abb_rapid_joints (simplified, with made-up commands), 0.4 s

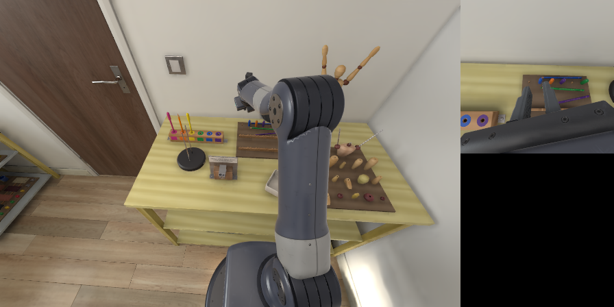R joints -14 41 68 -21 34 10, 714 124 182, 65 -4 -76, 23 -94 24, 22. Torso joints 441. Base. Head 4 50. Camera 18 159 662, 64 4 -77, 7 -100 0
MoveAbsJ [-14.5,41.2,67.7,-21.0,33.6,9.7], v10, fine, tool0;
g_MoveTo 22.1;
Set_torso [441.0];
Set_base [0.0,0.0,0.0];
Set_head [4.0,49.9];

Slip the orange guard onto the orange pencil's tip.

MoveAbsJ [-7.0,53.2,58.4,-6.7,33.6,10.1], v300, fine, tool0;
Set_base [0.1,0.1,0.0];
Set_head [4.0,49.7];
